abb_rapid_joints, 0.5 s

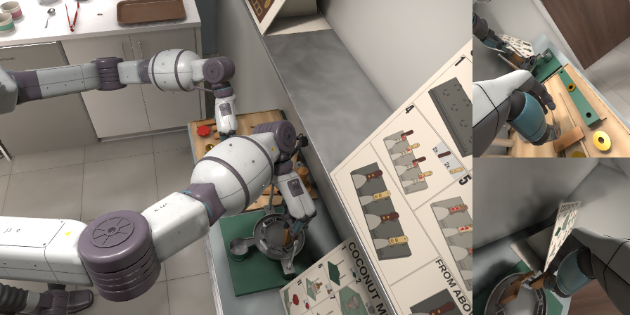R joints 130 26 -109 70 69 -106 111, 895 -262 175, -11 -13 -99, 27 -96 10, 0, tips 21 42 153, 25 67 155, 9 55 79. L joints 90 37 -50 84 91 -80 -56, 812 141 95, 12 -1 -99, 1 100 -1, 34, tips 21 -31 154, 30 -85 154, 6 -85 155. Torso joints 419. Base. Camera 633 -705 1027, 16 63 -76, 98 -22 2
T_ROB_R: MoveAbsJ [130.2,25.9,-108.7,70.0,68.9,-105.8,111.0], vmax, fine, tool0;
T_ROB_R: g_MoveTo 0.0;
T_ROB_R: Set_thumb [21.5,42.3,153.1];
T_ROB_R: Set_index [24.6,67.2,155.4];
T_ROB_R: Set_middle [9.0,55.0,79.1];
T_ROB_L: MoveAbsJ [90.4,36.8,-50.3,83.7,91.3,-80.0,-55.8], vmax, fine, tool0;
T_ROB_L: g_MoveTo 33.9;
T_ROB_L: Set_thumb [21.1,-30.7,153.5];
T_ROB_L: Set_index [30.0,-84.8,154.3];
T_ROB_L: Set_middle [5.6,-85.2,154.5];
Set_torso [418.9];
Set_base [0.0,0.0,0.0];

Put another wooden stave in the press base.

T_ROB_R: MoveAbsJ [130.0,25.6,-109.3,68.6,68.4,-104.6,110.0], vmax, fine, tool0;
T_ROB_R: Set_thumb [23.3,53.5,150.0];
T_ROB_R: Set_index [26.5,55.0,151.3];
T_ROB_R: Set_middle [9.0,55.0,79.0];
T_ROB_L: MoveAbsJ [90.5,35.0,-51.0,75.3,94.1,-84.2,-59.0], vmax, fine, tool0;
T_ROB_L: Set_thumb [21.1,-30.8,153.5];
T_ROB_L: Set_index [30.0,-84.8,154.2];
Set_base [0.0,-0.1,0.0];
